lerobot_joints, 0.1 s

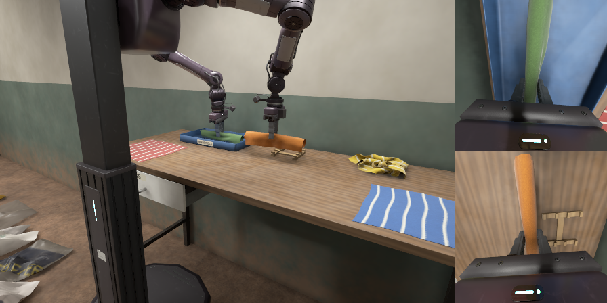R joints 67 59 -100 90 -60 -12 29, 440 -334 952, 0 0 -100, 100 1 0, 24. L joints 63 -1 -100 38 -56 -14 38, 566 26 891, 14 0 -99, -99 0 -14, 25. Torso joints 946. Base. Camera -570 -779 1202, 80 53 -28, 56 -83 0
{"right_j1.pos": 67.4, "right_j2.pos": 59.2, "right_j3.pos": -99.7, "right_j4.pos": 90.2, "right_j5.pos": -60.3, "right_j6.pos": -11.7, "right_j7.pos": 28.5, "right_grip.pos": 22, "left_j1.pos": 63.0, "left_j2.pos": -0.6, "left_j3.pos": -100.5, "left_j4.pos": 38.0, "left_j5.pos": -56.1, "left_j6.pos": -14.0, "left_j7.pos": 37.6, "left_grip.pos": 22, "t1.pos": 946.0, "forward.pos": 0.0, "left.pos": 0.0, "turn_left.pos": 0.0}

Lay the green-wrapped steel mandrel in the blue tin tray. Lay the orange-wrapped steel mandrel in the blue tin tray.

{"right_j1.pos": 67.6, "right_j2.pos": 59.4, "right_j3.pos": -99.6, "right_j4.pos": 90.6, "right_j5.pos": -60.5, "right_j6.pos": -11.8, "right_j7.pos": 28.7, "right_grip.pos": 0, "left_j1.pos": 62.4, "left_j2.pos": -2.2, "left_j3.pos": -100.1, "left_j4.pos": 34.8, "left_j5.pos": -57.8, "left_j6.pos": -11.9, "left_j7.pos": 36.5, "left_grip.pos": 0, "t1.pos": 946.3, "forward.pos": -0.1, "left.pos": -0.1, "turn_left.pos": 0.0}
